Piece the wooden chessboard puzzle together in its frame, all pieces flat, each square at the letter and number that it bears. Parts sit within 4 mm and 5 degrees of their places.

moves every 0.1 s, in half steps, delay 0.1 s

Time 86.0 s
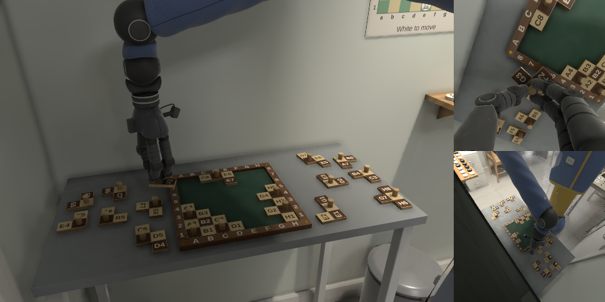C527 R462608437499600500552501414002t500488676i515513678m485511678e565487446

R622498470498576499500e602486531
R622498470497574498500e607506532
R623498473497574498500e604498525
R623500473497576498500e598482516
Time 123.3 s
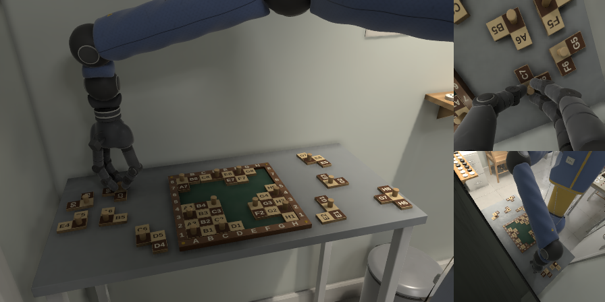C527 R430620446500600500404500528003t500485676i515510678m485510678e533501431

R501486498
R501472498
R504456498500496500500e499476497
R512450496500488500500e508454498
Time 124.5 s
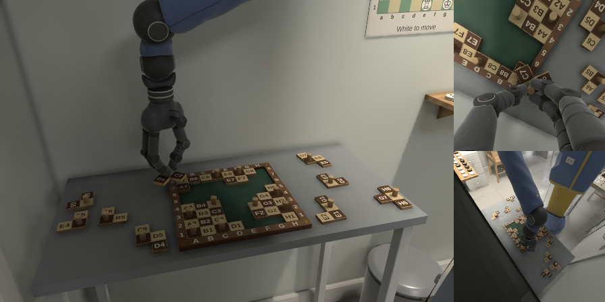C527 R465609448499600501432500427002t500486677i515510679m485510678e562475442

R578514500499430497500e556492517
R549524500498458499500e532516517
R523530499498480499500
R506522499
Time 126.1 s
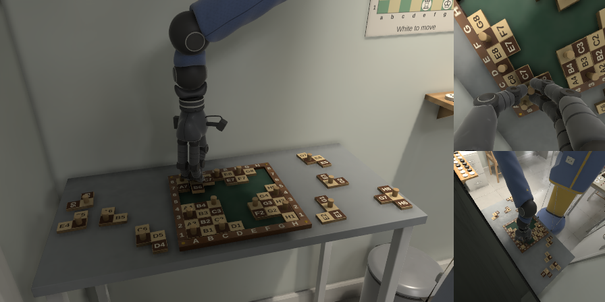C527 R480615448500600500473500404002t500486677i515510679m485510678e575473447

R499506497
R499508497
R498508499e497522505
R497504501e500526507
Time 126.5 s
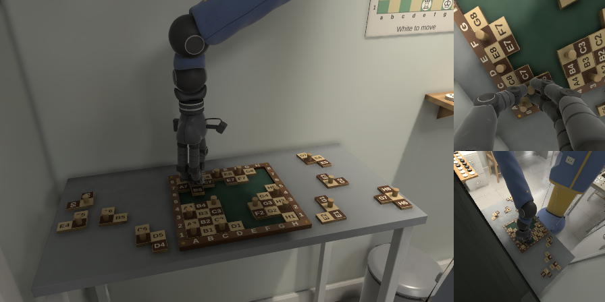C527 R480617448500600500473500404002t500486677i515510679m485510678e575475447

R497502501e502528508
R498502499e502528508
Re501522506
hold
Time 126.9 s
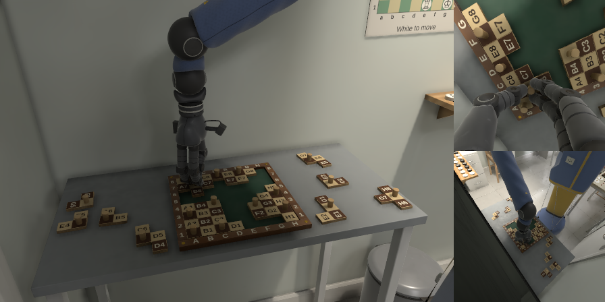C527 R480618449500600500473500404002t500486676i515510679m485510678e575479448

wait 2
Ri500498499
R499498497t500501499i500500499m500500499
Rt500498500i500504500m500504500
Rt500496500i500506500m500507500
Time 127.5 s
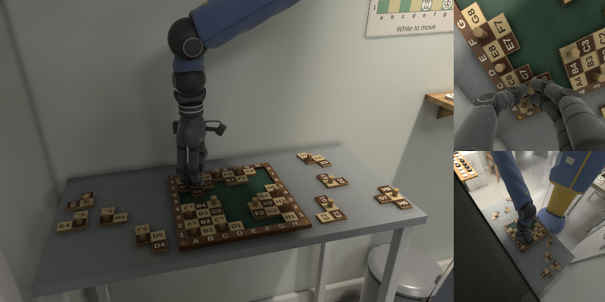C527 R480619449500600500473500404003t500485676i515511678m485511678e576479449

Ri500506500
Rm500505500
Rm500502500
hold
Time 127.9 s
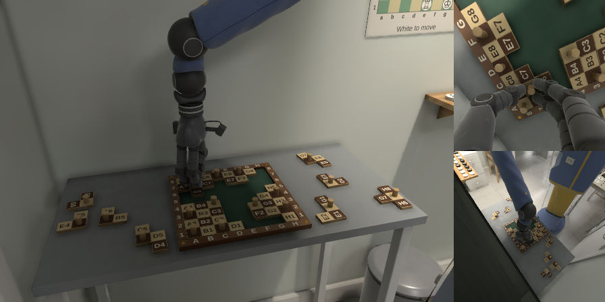C527 R479619449500600500473500404013t500482676i515517678m485517678e576479449

hold
R499486497t500492500i500508500m500507500
R498474496
R491462496500496500500
R480458494501490498500m500503500
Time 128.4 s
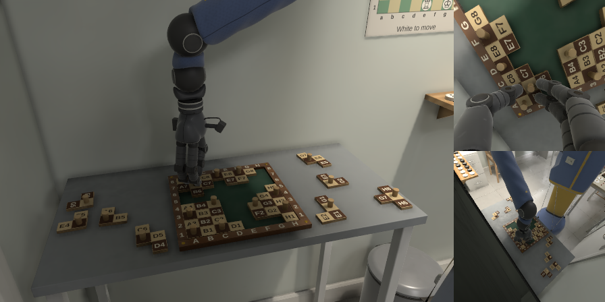C527 R479614448500600500474500404026t500475677i515524678m485523678e576477448

R446466487501476498500
R409480476500458500500
R376492468500444500500e379496451
R363496466502438501500e363498438
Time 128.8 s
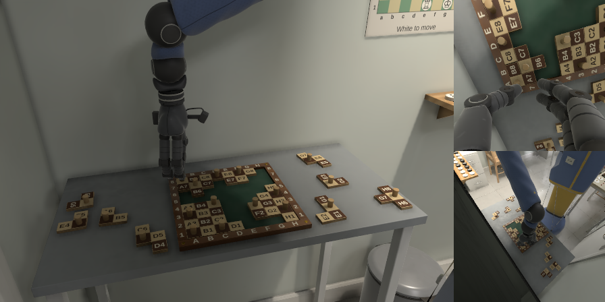C527 R462610445500600499500499400028t500474676i515525678m485524678e560474441

R354496465502436501500e360502425
R358498466502434501500e364512419
R356496466503434502500e369540422
R360498467503436502500e383568429
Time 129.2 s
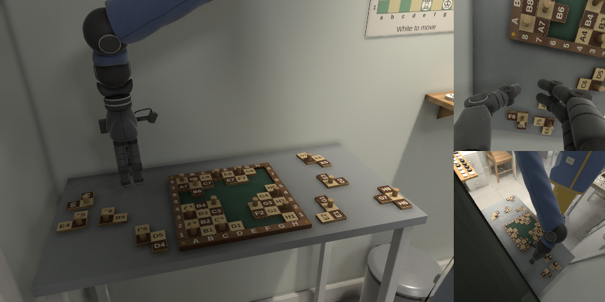C527 R432610438501600500546499411028t500474676i515525678m485524678e532476424

R378506472502444501500e395572430
R404512478502456501500e413566435
R441510486503472502500e445552460
R476512493503488502500e474536482
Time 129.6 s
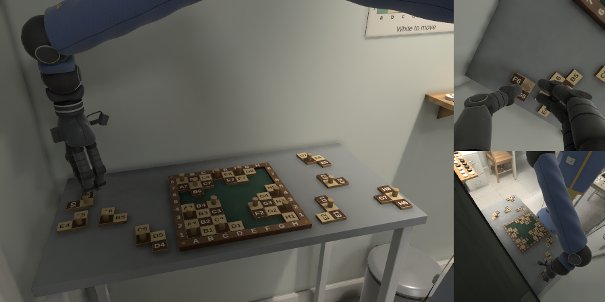C527 R411612433501600500572499431028t500474676i515525678m485524678e514488412

R496506499
hold
R501500498
R501498498500500500500
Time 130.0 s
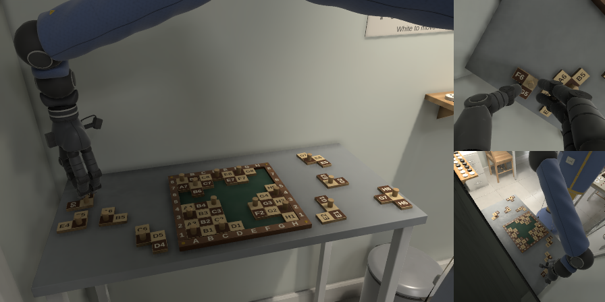C527 R410613433500600501573500432028t500474676i515525678m485524678e514489411

hold
hold
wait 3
R501506498t500505500i500495500m500495500
R503516499
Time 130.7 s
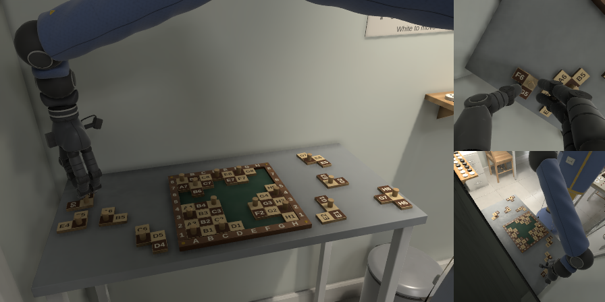C527 R410613433500600500573500432028t500474676i515525678m485524678e514490411

R503524499t500505500i500495500m500495500e494534501
R502524501t500505500i500495500m500495500e497542505
R501518498t500505500i500495500m500495500e497540505
R501512498t500505500i500495500m500495500e494526498
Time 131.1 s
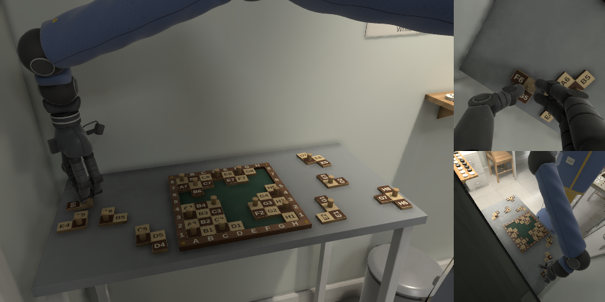C527 R411618433500600500573500432015t500481676i515518678m485518678e514496413

Rt500505500i500494500m500495500
Rt500505500i500495500m500495500
R501496498t500505500i500494500m500495500
Rt500499500i500494500m500495500
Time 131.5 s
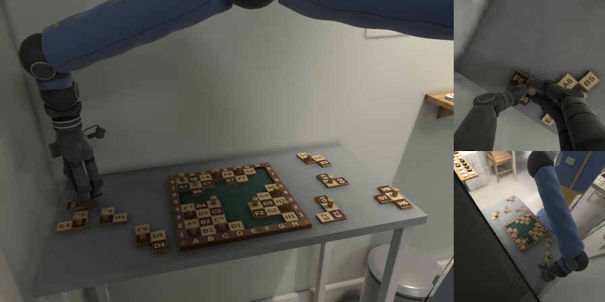C527 R411619433500600500573500432004t500486677i515512678m485513678e514496413

Rt500502499i500498499m500498499
hold
Rt500505499i500499499m500498499
Ri500498499
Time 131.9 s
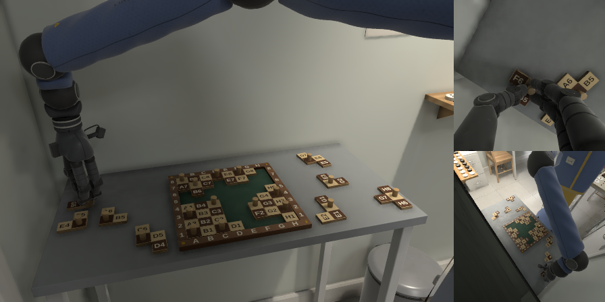C527 R411620433500600500573500432002t500486677i515511678m485512678e514496413

hold
R501486498
R501472498
R506456499500498500500
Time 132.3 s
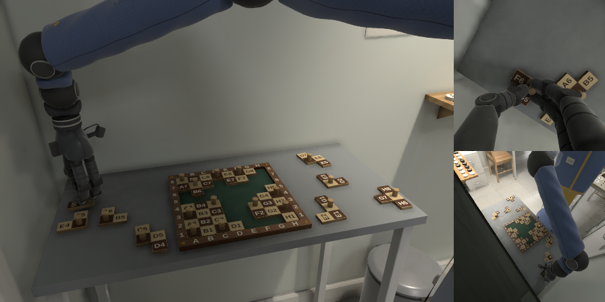C527 R411617433500600500573500432001t500487677i515511678m485512679e514495413

R516450499500494500500
R544456503500484500500
R573470507500470500500
R605482514500458500500
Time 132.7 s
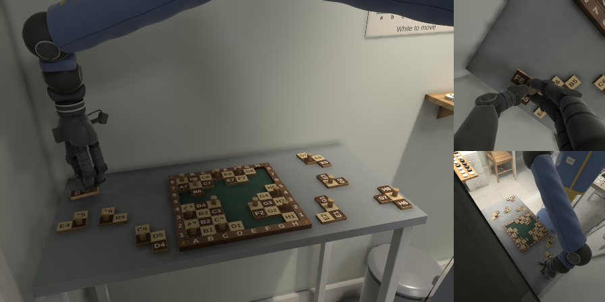C527 R419609434500600501581501441001t500487677i515511678m485512679e523485420

R622492513498452499500
R632496516498448499500e603452561
R632498516498446499500e603450551
R631498515498446499500
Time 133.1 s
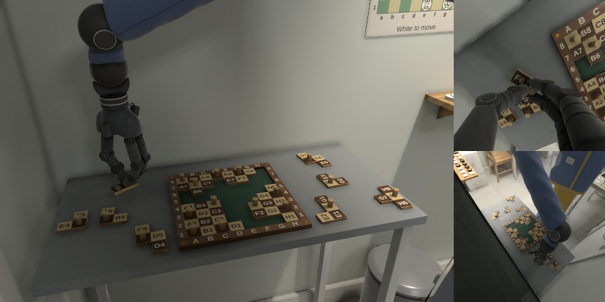C527 R445608438499600501596501474001t500488677i515510678m485511678e545473433

R632498513498446499500
R631496515500448500500
R632498516501448498500
R631498515499446497500e593462520
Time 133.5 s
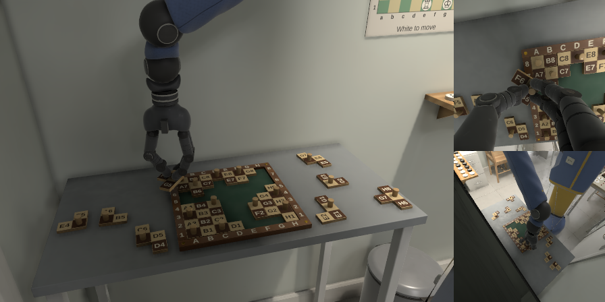C527 R473609442499600501599501512001t500488677i515510678m485511678e568464441

R628498515499446497500e594462516
R630496516499448497500e597466514
R629498514499450497500e601478516
R623498515499450497500e617510527
